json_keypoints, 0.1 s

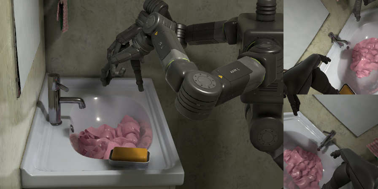R 480 -69 214, -1 -1 -100, 94 34 -1, 96, tips 15 -12 123, 24 105 124, 6 106 125, -10 40 66, -21 39 60. L 450 210 223, 3 9 -100, -97 25 0, 96, tips 15 12 123, 23 -106 124, 6 -106 125, -10 -40 66, -21 -39 60. Camera 249 1580 735, 10 -93 -36, -99 -12 4
{"right": {"points": [480.9, -67.7, 334.0, 425.6, -88.3, 214.5, 534.8, -49.1, 213.5], "thumb": [15.0, -12.3, 123.0], "index": [23.8, 105.4, 124.3], "middle": [6.2, 106.3, 125.3], "ring": [-9.7, 39.9, 66.2], "little": [-20.9, 38.6, 60.0]}, "left": {"points": [446.4, 198.4, 342.2, 393.3, 224.1, 222.7, 505.7, 195.2, 222.9], "thumb": [15.1, 12.3, 123.0], "index": [23.2, -105.5, 124.3], "middle": [5.9, -106.2, 125.3], "ring": [-10.0, -39.8, 65.9], "little": [-21.0, -38.6, 59.9]}}

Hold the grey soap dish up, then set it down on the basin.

{"right": {"points": [473.7, -13.1, 322.9, 422.5, -42.1, 203.4, 523.2, 15.4, 202.5], "thumb": [14.9, -12.0, 123.1], "index": [23.1, 105.6, 124.3], "middle": [5.9, 106.3, 125.3], "ring": [-9.8, 40.0, 66.0], "little": [-20.7, 38.0, 60.5]}, "left": {"points": [435.4, 202.3, 323.2, 389.9, 242.7, 204.7, 495.9, 195.7, 204.6], "thumb": [15.1, 12.0, 123.1], "index": [23.1, -105.7, 124.2], "middle": [6.0, -106.2, 125.3], "ring": [-10.1, -39.9, 65.7], "little": [-20.7, -38.1, 60.4]}}
